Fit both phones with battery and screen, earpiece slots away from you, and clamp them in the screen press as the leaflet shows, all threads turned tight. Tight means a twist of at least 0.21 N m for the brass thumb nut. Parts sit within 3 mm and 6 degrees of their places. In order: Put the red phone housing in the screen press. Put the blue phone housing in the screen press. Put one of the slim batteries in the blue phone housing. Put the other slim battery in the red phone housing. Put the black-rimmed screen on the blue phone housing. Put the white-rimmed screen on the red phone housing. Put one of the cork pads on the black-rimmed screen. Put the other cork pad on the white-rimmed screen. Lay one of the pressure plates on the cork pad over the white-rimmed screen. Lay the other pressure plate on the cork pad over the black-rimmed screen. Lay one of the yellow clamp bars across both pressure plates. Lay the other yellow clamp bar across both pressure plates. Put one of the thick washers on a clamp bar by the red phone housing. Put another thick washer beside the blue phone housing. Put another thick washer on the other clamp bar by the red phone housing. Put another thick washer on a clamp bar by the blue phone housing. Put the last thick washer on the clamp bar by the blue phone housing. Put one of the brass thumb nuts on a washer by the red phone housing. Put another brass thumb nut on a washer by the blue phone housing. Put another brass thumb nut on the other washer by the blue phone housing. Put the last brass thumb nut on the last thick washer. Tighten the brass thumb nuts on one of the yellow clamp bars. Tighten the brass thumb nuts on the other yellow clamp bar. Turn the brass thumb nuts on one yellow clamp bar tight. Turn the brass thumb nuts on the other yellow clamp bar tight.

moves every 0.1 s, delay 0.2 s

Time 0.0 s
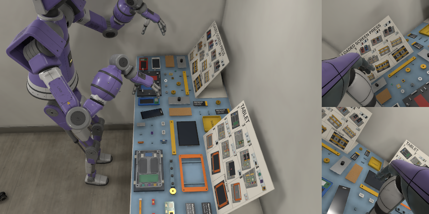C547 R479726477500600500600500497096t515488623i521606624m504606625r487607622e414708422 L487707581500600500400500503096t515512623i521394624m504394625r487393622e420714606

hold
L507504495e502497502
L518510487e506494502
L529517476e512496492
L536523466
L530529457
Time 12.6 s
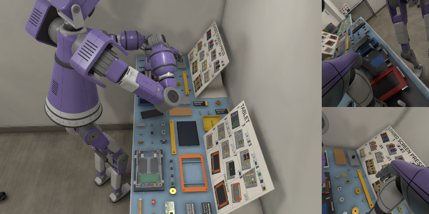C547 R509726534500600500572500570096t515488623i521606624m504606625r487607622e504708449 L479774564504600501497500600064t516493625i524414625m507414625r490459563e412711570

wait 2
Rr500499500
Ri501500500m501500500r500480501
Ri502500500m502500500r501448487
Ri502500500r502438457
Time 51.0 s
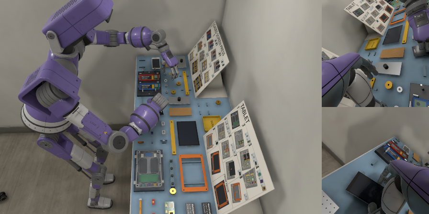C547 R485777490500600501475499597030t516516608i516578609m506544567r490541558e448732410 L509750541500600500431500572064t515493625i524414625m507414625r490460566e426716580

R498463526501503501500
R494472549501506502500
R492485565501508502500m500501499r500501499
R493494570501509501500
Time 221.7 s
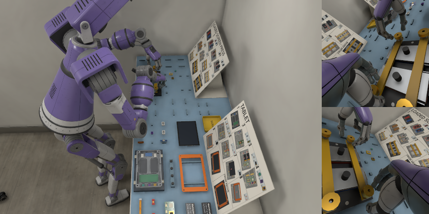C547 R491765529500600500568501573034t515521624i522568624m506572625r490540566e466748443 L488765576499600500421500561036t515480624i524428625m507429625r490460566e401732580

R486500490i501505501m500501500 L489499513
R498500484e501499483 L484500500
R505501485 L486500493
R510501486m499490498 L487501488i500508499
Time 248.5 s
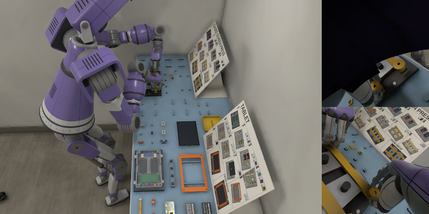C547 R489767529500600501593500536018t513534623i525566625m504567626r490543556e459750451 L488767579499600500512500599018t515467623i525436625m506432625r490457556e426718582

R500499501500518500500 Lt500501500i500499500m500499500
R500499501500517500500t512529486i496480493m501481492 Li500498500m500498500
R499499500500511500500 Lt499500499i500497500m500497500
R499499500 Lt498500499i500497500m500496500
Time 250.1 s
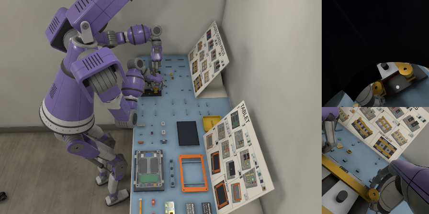C547 R490767529499600500599501517025t512528624i525567625m506568626r490543556e456750456 L488767577499600500473499596038t515480625i524427626m506427625r490460566e413724584

R501500499500450500500t502493500i499505500m500504500r500499505 L501500499500446499500
R500500500500450501500t502493501r500499505 L501500499500465499500
R500499500500450501500t501497501r500499505 L500499500500486499500
R501500500500449500500t500500501r500499505 L500500501500497499500
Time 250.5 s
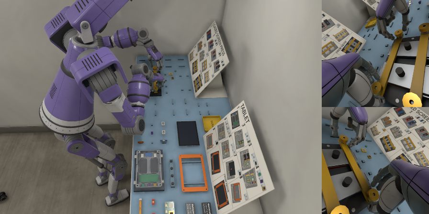C547 R490767529500600499569500572036t514522624i524573625m506574626r490542560e470747441 L488767577499600500415499552038t515480625i524427626m506427625r490460566e398730582

R501500500501453501500r500499504
R501499500501470501500t500501500
R500499500501488501500
hold
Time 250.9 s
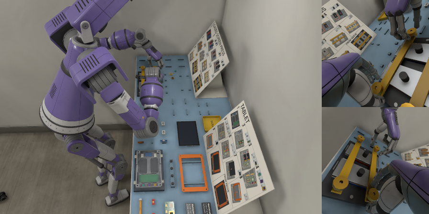C547 R490767529501600500510500600037t515520625i524573625m506573626r490541566e484738434 L488767577500600500412500547038t515480625i524427626m506427625r490460566e397731582

hold
R500501496t500503500i499497500m500496500 L498500501t500496500i500504500m500503500
R499501493t500509500i499492500m500491500 L496500501t500491500i500510500m500508500
Rt500510500i500491500m500491500 L496500501t500488500i500512500m500512500
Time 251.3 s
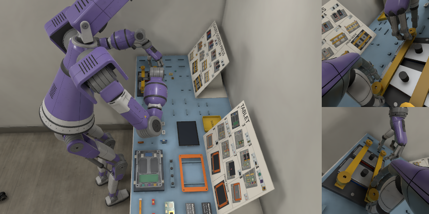C547 R490767529500600500505500600037t515521625i524573625m506573626r490541566e484738434 L488767577500600500412500547038t515480625i524427626m506427625r490460566e397731582

R499500498t501509498i500496499m500496498r500500499 Lt501490498i499505499m500505499r500500499
R499501498499500501500t502518494i498490497m500490495r500500497 Lt502481493i498509496m500509495r500500497
Rt503527487i497484494m500485492 Lt504470486i497515493m499515492
Rt503527487i498482494m500483492r500500497 Lt504469485i497517493m499517492r500500497
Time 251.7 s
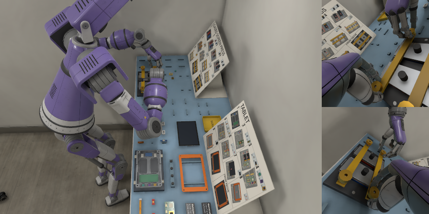C547 R490767528500600501505499600022t515532624i524570626m506568626r490541565e484738432 L488767578500600500412500547022t515470624i524434626m506433626r490460566e396731582

Rt503528487i498478493m499480492r500500497 Lt503469486i497519494m499519492r500500497
Rt503527488 Li497518494
Rr500500497 Lr500500497
L500499501501501500500r500499497
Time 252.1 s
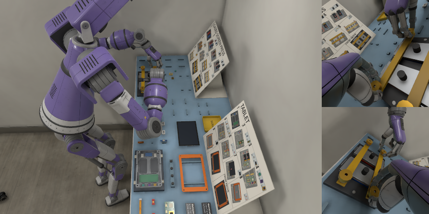C547 R490767528499600500505500600018t516535622i525569625m505567625r490541561e484738432 L487767577500600500412500547018t515467623i524435625m505433625r490460562e396731582

R498500498500505500500m501482492r500501497 L500499502500508500500
R498500499500511500500 L500499502500515500500r500499497
R498500499499515500500 L500499502500520500500
R498500499499516500500t503528487i496480494r500501498 L500499502501521500500
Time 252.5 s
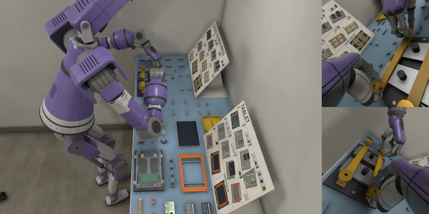C547 R490767528500600501510499599018t516535622i525568625m505567625r490541558e482739432 L487767578500600499415500553018t516467623i524436625m505433625r490459558e397730583

R498500499499515500500 L501499502500521500500t499470486m501517493r500499499
R498500499500515500500 L501499502500520500500
R499500499500516500500t508528487m499480492r500501500 L501499502500521500500
R499500499499516500500e490506506 L500499501501521500500t494470486r500499500
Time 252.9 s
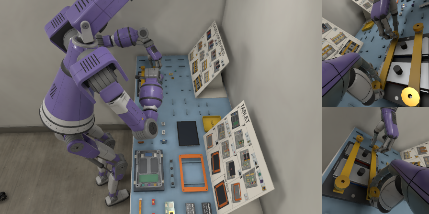C547 R489767528499600500531500595018t511535622i526567625m506568625r490542556e477742434 L488767578500600499434500575017t521467623i523435625m505435624r490458556e404727585

R499500499499516500500 L500499501501522500500
R499500499499516500500t512528487i496483494m499479491 L501499502500521501500
R500500499499516500500 L501499502500521501500t492470486
R500500499499515500500t515528487m498478490 L501499502500520500500
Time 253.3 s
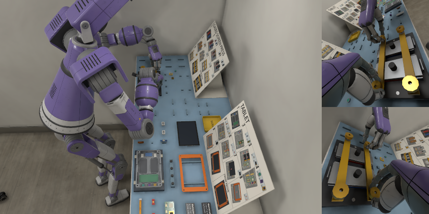C547 R489767528499600501550500587017t508535622i526565625m507569626r490543556e473745437 L488767578500600500458500591017t521467623i523435625m506435625r490457556e412724585

R500500498499511500500 L501499501501513500500
Rt518528487i495484494 L501499501501506500500t491470486
hold
Rt519528487i494483494
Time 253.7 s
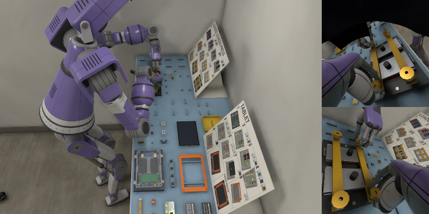C547 R489767528499600500563500577016t507536622i527565625m506568625r490543556e470747439 L488767578499600500478500598017t520467623i523435625m506435625r490457556e417722585

R500499499t514522491i496486495m500484493 L501499501500502500500t490470486
R500500502500501500500t503508498i500493499m500497499 L502499501500507500500
R501500504t497500500i501498500m500503501 L502499501500512499500
R502500504t498500500i501500500m500504501 L502499501501514499500
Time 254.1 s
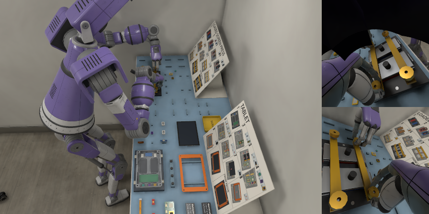C547 R490767528499600500564500577017t510535622i525568625m506565625r490543556e470746440 L488767578499600500480500598018t519467623i523435625m506434625r490457556e418721584

Rt499500499i500501499m500505500 L503499501501515500500t490470485i498517494
R501500501500500500500t501500499i500503499m500504500 L503499501500516500500
Rt502495500i500506500m500506500r500499501 L503499501500515500500
Rt505489501i499506501m500506501r500499505 L503499501500510500500
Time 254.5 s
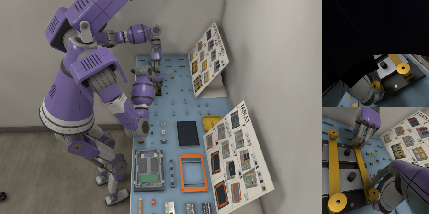C547 R490767529500600500564500577023t507531623i526567625m506570625r490543556e470746440 L488767578499600500498500600018t518468623i524436625m506434625r490457556e423719584

Rt508488501i498504500m501503500r500497507
Rt506493501i498502500m501500500r500498507 Lt492470486
Rt503498501r500499505 Lt499472488
Rm500499500 L501499501t505481493i498513496m500512495
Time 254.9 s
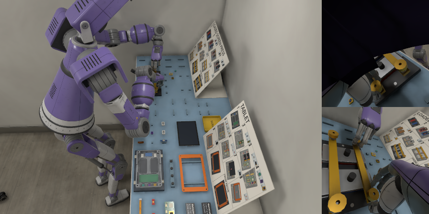C547 R490767529500600500564500577039t513520624i525573625m506575626r490541562e470746440 L488767579499600499509501600018t508467622i525435625m506434625r490457556e426717583

R500500501 L500499500t509502502i499503499m500502499
Rr500500501 L499499499t504518507i500497500m499495501
L499500499t504520507i500496500m499494501
L498501501501496500500t505516507i500498501m500497502
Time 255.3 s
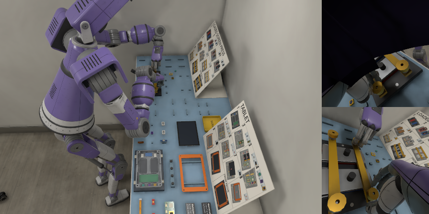C547 R490767529500600500564500577040t515519624i524574625m506574625r490540565e470746440 L489767577499600500510501599000t503449615i525438625m507438624r490457556e426718583

L498504502501478500500t505513505m500499500
L497505503500458501500t505516505i500497500m500497500
L496505503500446501500t507527506i500492500m500492500r500501503
L496505504500443501500t510532507i499493500m500494500r500502506
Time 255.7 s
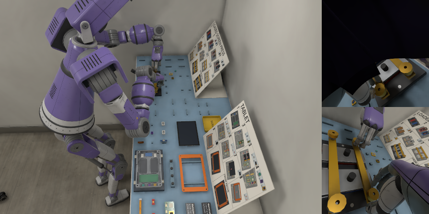C547 R490767529499600500564500577040t515519624i524574625m506574625r490540566e470746440 L489766576501600500492500600007t504456617i525435626m506434625r490457556e419721584

L496505503500443501500t514533507m500497500r500503507
L496506501499447500500t517526504r500502506
L500499499499465498500t506502501r500501504
Lt499491500
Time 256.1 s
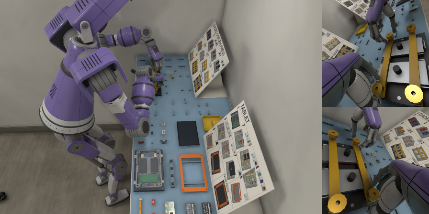C547 R490767529499600500564500577040t515519624i524574625m506574625r490540566e470747441 L488767577499600501424499565045t514488624i524427625m506427625r490460563e399729583

Lt496488500
L500500501500500500500r500500501
hold
Lt500497500i500503500m500502500
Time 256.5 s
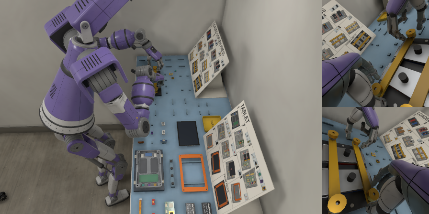C547 R490767529500600500564500577040t515519624i524574625m506574625r490540566e470746441 L488767577500600500412500548040t516482625i524427625m506427625r490460565e397730582

L498501502t500492500i500509500m500508500
L496501504501499501500t500487500i500512500m500511500
L496501504t500495499i500502500m500501500
L498500502t501486496i499507498m500506498r500499498
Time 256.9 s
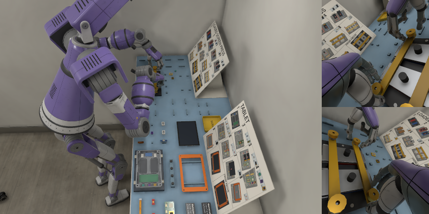C547 R490767529500600500564500577040t515519624i524574625m506574625r490540566e470746441 L488767578500600500412500547028t515476625i524433626m506432625r490460566e396730583

Lt502475490i497514495m499513494r500500497
Lt504467485i497519493m499518492
Lt503470486i497519493m499518492r500500497
Lt503469486i497520493m500520492r500500497
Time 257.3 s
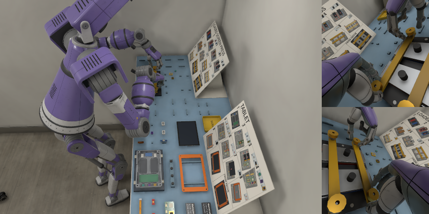C547 R490767529500600500564500577040t515519624i524574625m506574625r490540566e470746440 L487767578499600500412499547020t516468623i524434626m506432625r490460564e396730583

hold
Lr500499497
L500500502500502500500
L500500502500508500500
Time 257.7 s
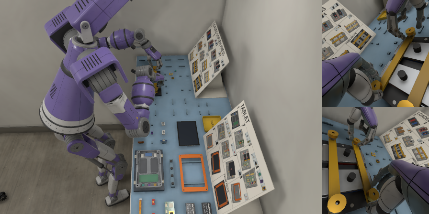C547 R490767529500600500564500577040t515519624i524574625m506574625r490540566e470746441 L487767578499600500412499547019t517467623i524435625m507433625r490460561e396730583

L500500502500515500500r500499497
L500500502500519500500
L500500502500521501500
L500500501500521501500
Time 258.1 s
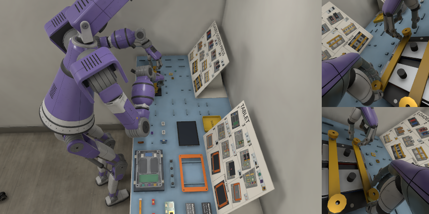C547 R490767529500600500564500577040t515519624i524574625m506574625r490540566e470746441 L488767578500600500419500558019t517468623i524434625m507434625r490458557e399728584

L500500501500521500500t498468485m499516493r500499499
L499500501500521500500
L499500501500521500500
L500500501500521501500t493470485i497521492
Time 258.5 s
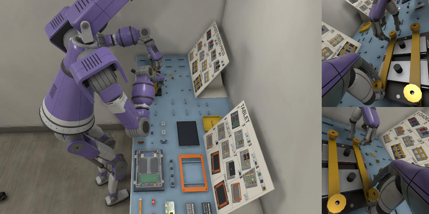C547 R490767529500600500564500577040t515519624i524574625m506574625r490540566e470746441 L488767579500600500438500579017t522467623i524434626m506436625r490457556e406726585

L500500501500520501500
L499500501500514501500t490471486
hold
Lt488471486i498523492
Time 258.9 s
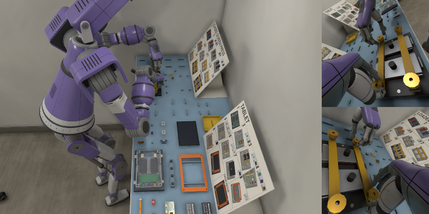C547 R490767529500600500564500577040t515519624i524574625m506574625r490540566e470746441 L488767579500600500461500592016t524466623i523432626m505437625r490457555e413723585

hold
L499499500t494477491i498518495m500510496
L499500497t496492498i499506499m500504499
L500500494t500501500i499499500m500499500
L500500494500502500500t500501500i499498500m501498500
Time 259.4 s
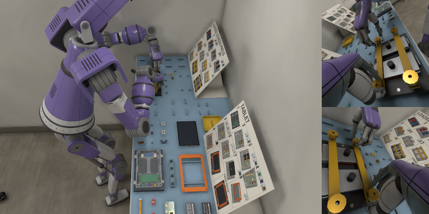C547 R490767529500600500564500577040t515519624i524574625m506574625r490540566e470746441 L488767579499600500462500593017t524466623i524432626m505437625r490457555e413723585

Lt499500499i499497500m501497500
L500500498t499500499i500497500m500498500
Lt498505500i500495500m500494500r500501502
Lt494509500i500495499m500493500r500501505
